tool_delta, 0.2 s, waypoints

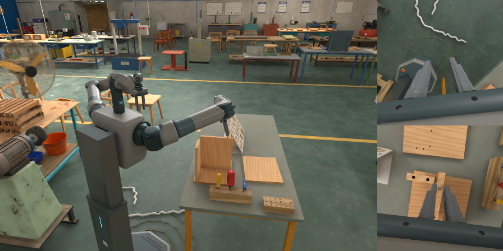R 272 884 1684, 25 97 -4, -15 0 -99, 16. L -401 804 1976, 0 100 0, 81 0 59, 42. Base. Camera 1220, -1 44 90, 100 1 0

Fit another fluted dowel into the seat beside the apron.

R500500500500500500484 L500500500500500500500 B500500500
